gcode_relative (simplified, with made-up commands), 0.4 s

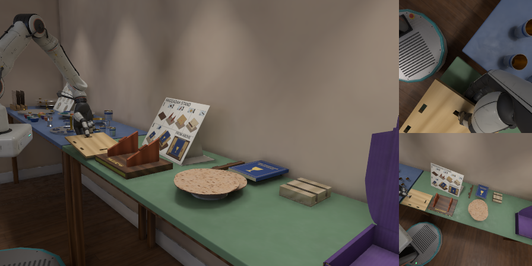R 413 327 67, 36 -79 -50, -20 46 -87, 6, tips 22 65 173, 33 92 177, 9 92 177, -14 58 91, -30 56 82. Base. Camera 474 -1332 419, 32 93 -20, 95 -32 4

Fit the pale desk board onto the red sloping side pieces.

G91 G1 X0.0 Y-0.9 Z3.2 A-1.1 B-0.6 C0.0 S0.0
M100 (thumb) 1.2 7.7 -4.4
M100 (index) -0.2 -5.0 -1.3
M100 (middle) 0.0 -5.0 -1.7
M100 (ring) 0.1 0.1 -4.6
M100 (little) 0.4 1.3 -3.3
